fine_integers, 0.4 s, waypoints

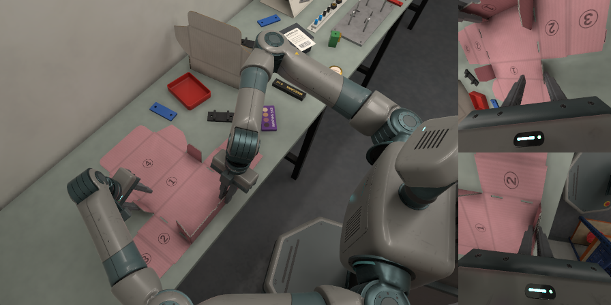R 488 27 845, 12 18 -98, -94 33 -6, 12. L 719 124 869, -12 -36 -93, 30 88 -38, 50. Base. Camera 345 427 1825, 16 -49 -86, -94 -33 1
48804,2666,84536,-17094,23863,1094,1163,71895,12431,86905,-4927,-29796,5829,5042,0,0,0

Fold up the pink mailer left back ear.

48795,2719,84377,-17270,23757,1130,0,70327,7693,85954,-4973,-30106,4929,5029,3,5,5
